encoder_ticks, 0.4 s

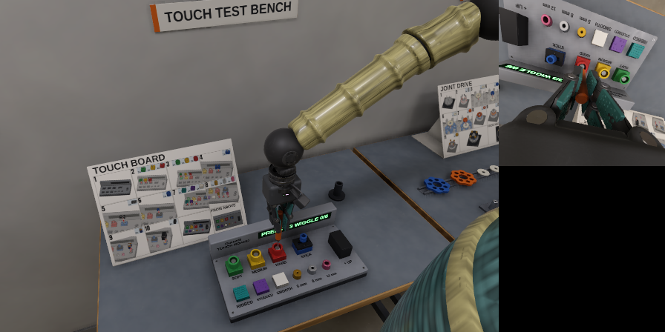R joints 116 18 55 118 -78 -56 86, 578 47 179, 0 0 -100, -4 100 0, 11. Torso joints 742. Base. Camera 52 279 799, 76 -22 -61, -29 -96 -1
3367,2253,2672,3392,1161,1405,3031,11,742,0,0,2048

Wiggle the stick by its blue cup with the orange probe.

3394,2304,2667,3418,1173,1390,2998,0,742,0,0,2048
